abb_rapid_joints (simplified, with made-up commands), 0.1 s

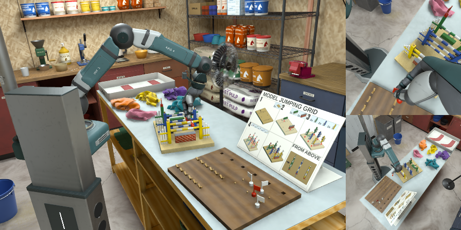R joints 62 37 84 79 -94, 246 -430 209, -64 -8 -77, 59 59 -55, 0, tips 16 38 124, 18 50 125, 6 45 62. Torso joints 703. Base. Camera -860 -724 684, 88 29 -37, 28 -96 -7
MoveAbsJ [62.3,36.7,84.1,78.6,-94.1], v10, fine, tool0;
g_MoveTo 0.0;
Set_thumb [15.8,37.9,124.1];
Set_index [17.8,49.8,125.2];
Set_middle [6.4,45.0,62.3];
Set_torso [703.0];
Set_base [0.0,0.0,0.0];

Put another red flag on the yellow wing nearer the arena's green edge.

MoveAbsJ [56.9,36.7,85.9,84.0,-108.2], v300, fine, tool0;
Set_thumb [17.2,46.8,121.2];
Set_index [18.6,42.0,122.5];
Set_middle [6.4,45.1,62.2];
